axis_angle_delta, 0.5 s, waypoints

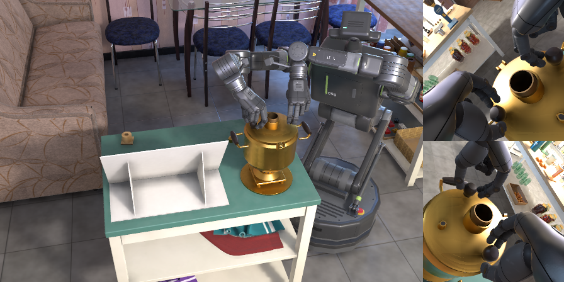R 616 -161 994, -1 0 -100, -1 100 0, 30, tips 15 24 124, 24 70 125, 6 70 125, -10 40 63, -22 40 56. L 522 -63 996, 1 -1 -100, -86 -51 0, 31, tips 15 -24 124, 24 -70 125, 6 -70 126, -10 -41 64, -22 -39 58. Base. Camera 1799 414 1975, -66 -41 -63, -53 85 0

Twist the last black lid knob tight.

right position: 0.0 0.1 0.0; rotation: 0.01 -0.01 1.00 14.1; gripper: 3.0; thumb: 0.0 0.0 0.0; index: 0.0 0.0 0.0; middle: 0.1 0.0 0.0; ring: 0.0 0.0 0.3; little: 0.0 0.0 0.3
left position: -0.2 -0.1 0.0; rotation: 0.00 0.02 1.00 14.1; gripper: 3.1; thumb: 0.0 0.0 0.0; index: 0.0 0.0 0.0; middle: 0.0 0.0 0.0; ring: 0.0 0.0 0.2; little: 0.1 0.0 0.1
base: 0.0 0.0 0.0
